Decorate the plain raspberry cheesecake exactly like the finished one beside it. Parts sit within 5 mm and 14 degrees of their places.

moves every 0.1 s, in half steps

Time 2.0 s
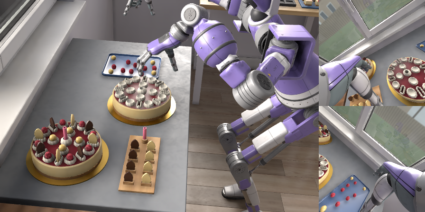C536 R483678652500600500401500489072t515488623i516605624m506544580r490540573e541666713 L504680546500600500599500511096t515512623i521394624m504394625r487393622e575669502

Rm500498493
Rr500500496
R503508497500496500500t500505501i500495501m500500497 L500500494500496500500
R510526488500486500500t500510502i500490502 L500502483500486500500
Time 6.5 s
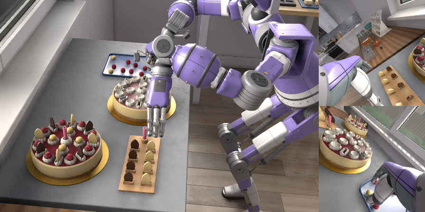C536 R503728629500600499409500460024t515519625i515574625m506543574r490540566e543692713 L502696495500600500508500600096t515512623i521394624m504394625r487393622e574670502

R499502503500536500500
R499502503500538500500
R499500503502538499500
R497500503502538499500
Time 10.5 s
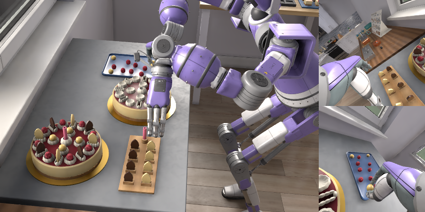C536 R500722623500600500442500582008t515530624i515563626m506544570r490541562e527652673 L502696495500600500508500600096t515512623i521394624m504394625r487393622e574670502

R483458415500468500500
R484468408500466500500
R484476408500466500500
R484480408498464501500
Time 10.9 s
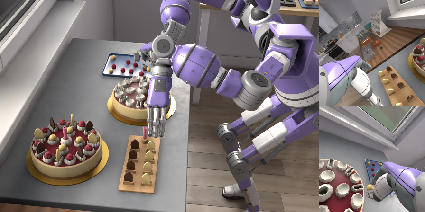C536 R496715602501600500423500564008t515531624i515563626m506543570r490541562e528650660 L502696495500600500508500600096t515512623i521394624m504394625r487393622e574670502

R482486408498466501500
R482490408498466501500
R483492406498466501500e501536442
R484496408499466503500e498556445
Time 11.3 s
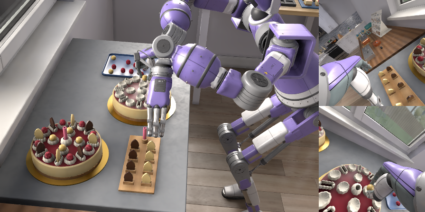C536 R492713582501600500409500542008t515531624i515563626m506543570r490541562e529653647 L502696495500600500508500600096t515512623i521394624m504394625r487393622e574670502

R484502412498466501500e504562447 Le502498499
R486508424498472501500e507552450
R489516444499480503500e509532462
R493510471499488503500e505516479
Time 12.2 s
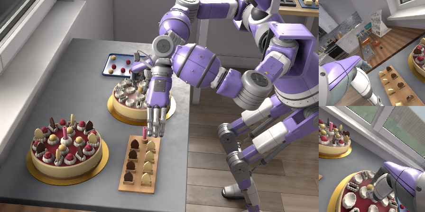C536 R489715567500600500403500523008t515531624i515563626m506543570r490541562e531664635 L502696495500600500508500600096t515512623i521394624m504394625r487393622e574670502

R502512499
R501524497
R501526497
R502518499e498518501
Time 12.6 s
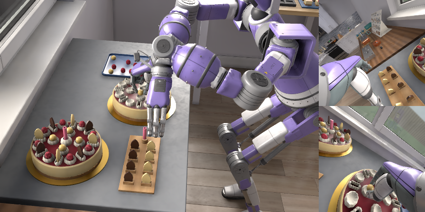C536 R490718566500600500403500523008t515531624i515563626m506543570r490541562e531666635 L502696495500600500508500600096t515512623i521394624m504394625r487393622e574670502

R500510500
hold
R500500500
hold
Rt500502499r500500499
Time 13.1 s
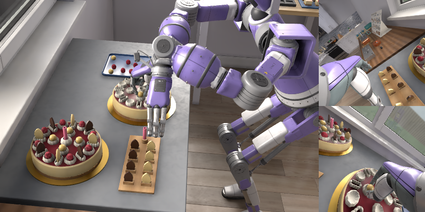C536 R490720566500600500403500523008t515531624i515563626m506543570r490541562e530668635 L502696495500600500508500600096t515512623i521394624m504394625r487393622e574670502

Rt500501500i500499500
R500502500t500499500i500501500r500500501
Rt500499500i500502500r500500501
Rt500498500i500502500
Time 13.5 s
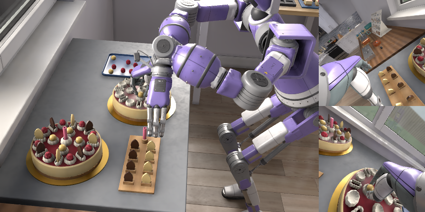C536 R490720567500600500403500523010t515529625i515565626m506543570r490541563e530668635 L502696495500600500508500600096t515512623i521394624m504394625r487393622e574670502

Rt500497500i500503500
R500496500t500495500i500505500m500500501
R495478508500498500500t500491500i500509500m500500502r500499502
R489462521500494500500t500493500m500500502r500499503
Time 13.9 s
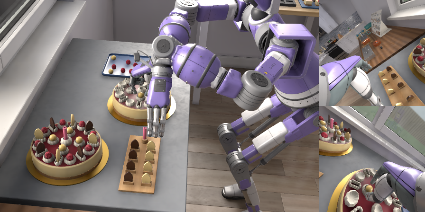C536 R489718567500600500403500523018t515524625i515570626m506543571r490541563e530667636 L502696495500600500508500600096t515512623i521394624m504394625r487393622e574670502

R472468551500488500500i500504500m500500502
R459486578500482500500m500500503
R450498589499480498500
R451506591499480498500
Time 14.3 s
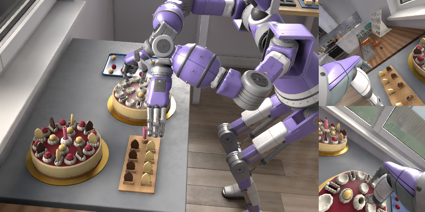C536 R481714582500600500401500511024t515519624i515574626m506543574r490540565e526664653 L502696495500600500508500600096t515512623i521394624m504394625r487393622e574670502

R451512591500480500500
R451516591500480500500
R453518591502480499500
R452520589500480500500
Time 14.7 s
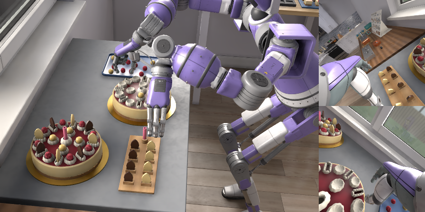C536 R471717602500600500400500495024t515519624i515574626m506543574r490540565e525667674 L502696495500600500508500600096t515512623i521394624m504394625r487393622e574670502

R452522587500480500500
R452524589500480500500
R454528586500482500500
R455534584500482500500
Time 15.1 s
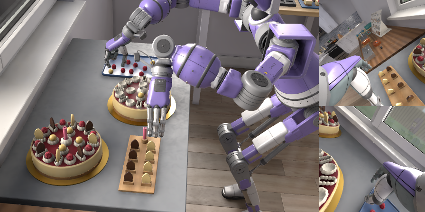C536 R460723621500600500402500480024t515519624i515574626m506543574r490540565e528671688 L502696495500600500508500600096t515512623i521394624m504394625r487393622e574670502

R465538565500484500500
R477538545500488500500
R488522524
hold
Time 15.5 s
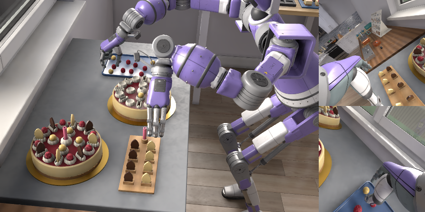C536 R454730632500600500404500472024t515519624i515574626m506543574r490540566e529675694 L502696495500600500508500600096t515512623i521394624m504394625r487393622e574670502

hold
hold
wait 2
R499500498
hold
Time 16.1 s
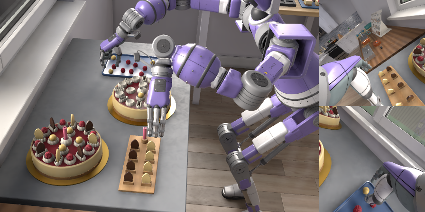C536 R454730632500600500404500472024t515519624i515574626m506543574r490540566e529675694 L502696495500600500508500600096t515512623i521394624m504394625r487393622e574670502

hold
hold
R501512497t500506500i499494500
R500524496
R501530497t500505500i500493500
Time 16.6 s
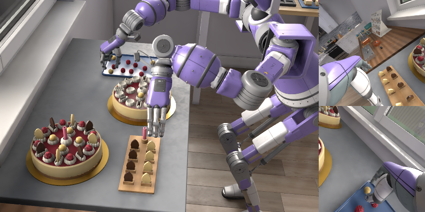C536 R454732631500600500404500472018t515524625i515570626m506543574r490540566e529676693 L502696495500600500508500600096t515512623i521394624m504394625r487393622e574670502

R500524500t500505500i500493500
R500514500t500504500i501493500
R500508500t500505500i501493500
R500504500t500505500i501493500
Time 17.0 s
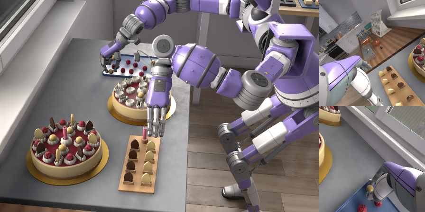C536 R454736631500600500404500472010t515528625i515563626m506543574r490540566e529678693 L502696495500600500508500600096t515512623i521394624m504394625r487393622e574670502

Rt500502499i500496499
Rt500503499i500495498m500500498r500500499
R502498499m500500497r500500498
R505476496i501497499m500500497r500500497
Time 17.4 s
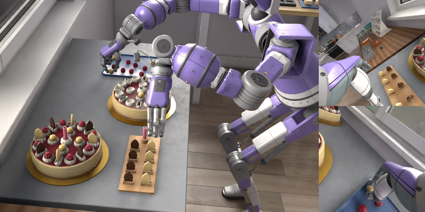C536 R454736631500600500404500472009t515528625i515560626m507544573r490540565e529678693 L502696495500600500508500600096t515512623i521394624m504394625r487393622e574670502

R508452488t501504499m500500497
R526440467
R545440444
R556452434
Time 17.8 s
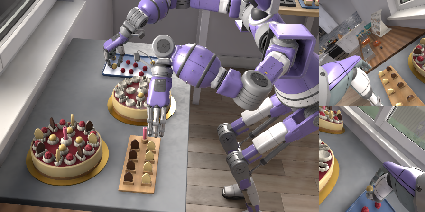C536 R460724624500600500404500472009t515528624i516561626m507544570r490540562e529673692 L502696495500600500508500600096t515512623i521394624m504394625r487393622e574670502

R561462430
R560472428
R563476425
R565478422
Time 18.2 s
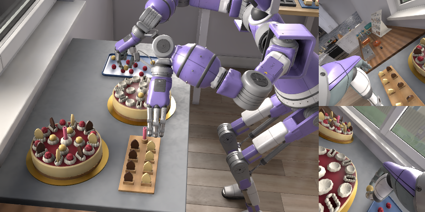C536 R474717609500600500404500472009t515528624i516561626m507544570r490540562e527668686 L502696495500600500508500600096t515512623i521394624m504394625r487393622e574670502

R565482424
R563486425
R563488425
R566492421
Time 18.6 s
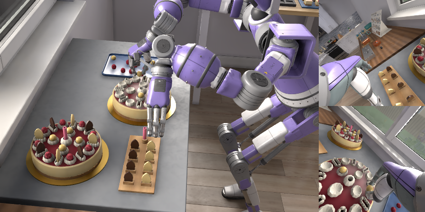C536 R488714592500600500404500472009t515528624i516561626m507544570r490540562e525665674 L502696495500600500508500600096t515512623i521394624m504394625r487393622e574670502

R563496425
R553504437
R540510453
R522508474
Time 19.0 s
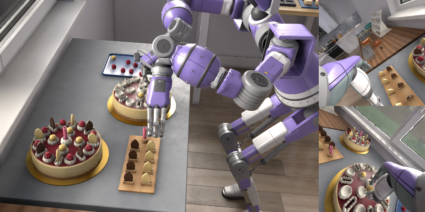C536 R500714578500600500404500472009t515528624i516561626m507544570r490540562e525665661 L502696495500600500508500600096t515512623i521394624m504394625r487393622e574670502

R508502493
hold
hold
R496512500
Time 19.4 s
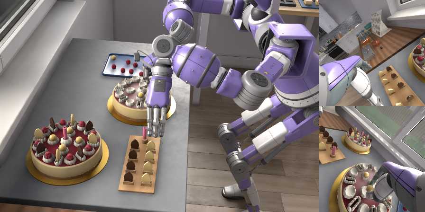C536 R501715577500600500404500472009t515528624i516561626m507544570r490540562e525665660 L502696495500600500508500600096t515512623i521394624m504394625r487393622e574670502

R495524498
R497524499
R498518501
R500510500
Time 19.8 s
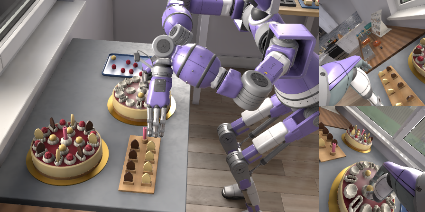C536 R500720576500600500404500472009t515528624i516561626m507544570r490540562e525668660 L502696495500600500508500600096t515512623i521394624m504394625r487393622e574670502

hold
R500500500
hold
Rt501503499i500498499r500501499
R500502500t500501500i500499500r500500499
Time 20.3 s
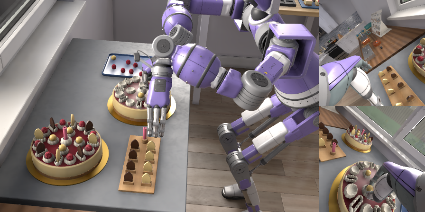C536 R500720576500600500404500472009t515528624i516561626m507544570r490541562e524668660 L502696495500600500508500600096t515512623i521394624m504394625r487393622e574670502

Rt500499500i500501500r500499500
Rt500498500i500501500r500499501
Rt500498500i500502500
Rt500498500i500503500
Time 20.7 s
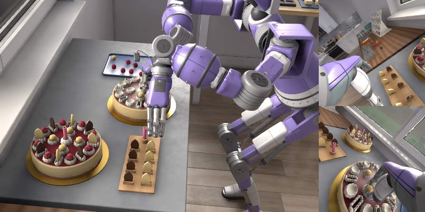C536 R500720576500600500404500472012t515526624i516563626m507544570r490540563e524668660 L502696495500600500508500600096t515512623i521394624m504394625r487393622e574670502

R501496502t500495500i500508500m500500501r500500501
R500478511500502500500t500491500i499511500m500500502r500500502
R500462528500508500500t500494500r500500503
R498468563500516500500m500500502
